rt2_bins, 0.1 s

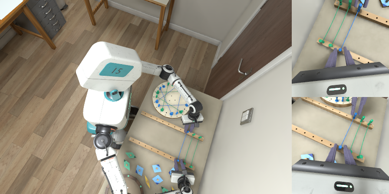R 502 -287 50, 0 61 -79, 100 0 0, 29. L 562 -80 52, 10 -37 -92, -97 -26 0, 28. Base. Camera 235 -307 1184, 0 36 -93, 99 11 5

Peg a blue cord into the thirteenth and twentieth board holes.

0 128 128 128 128 128 128 255 128 128 128 128 128 128 255 128 128 128
